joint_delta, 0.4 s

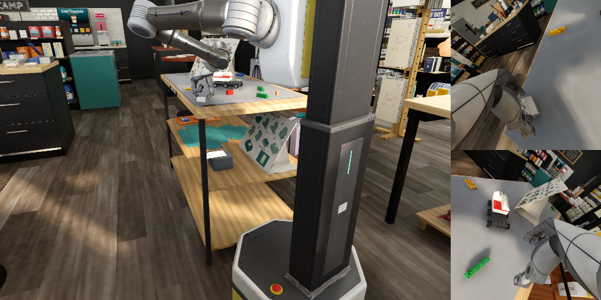R joints 40 75 -38 127 51 -75 60, 609 -341 990, 0 0 -100, 100 -1 0, 81, tips 11 2 134, 25 100 136, 6 100 135, -11 100 131. L joints 85 46 -104 131 44 -91 140, 550 115 880, 0 0 -100, -88 -47 0, 31, tips 14 -18 123, 16 -83 124, 7 -47 80, -11 -44 71. Torso joints 699. Base. Camera -647 794 1167, 77 -52 -38, -56 -83 -2

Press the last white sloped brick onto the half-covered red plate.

R500500500500500500500501t500500500i500500500r500500500 L498500499499497500500478t500498500i501507499m500500500r500500500 B500500500
